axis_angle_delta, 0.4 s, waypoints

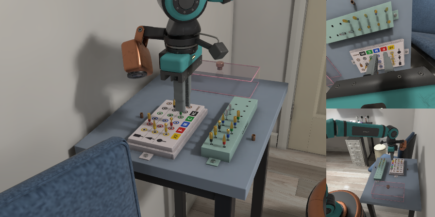R 437 509 86, 0 0 -100, -32 95 0, 17. Camera -24 1024 442, 63 -62 -47, -72 -69 -5

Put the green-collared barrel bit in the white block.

position: -7.2 -9.5 -1.1; rotation: -0.80 0.59 0.04 0.1
